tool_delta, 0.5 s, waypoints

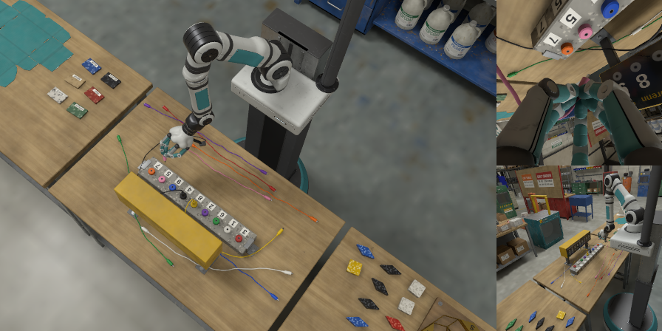R -234 1764 876, -60 74 -31, -54 -66 -52, 7, tips 0 -12 145, 9 -3 144, 6 9 144, -5 11 145, -10 -5 145. Base. Camera 1965, 5 90 42, 100 -6 0

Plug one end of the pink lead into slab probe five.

R512528505488512428493t500505498i494502497m496494496r504492495l508505495 B500500500
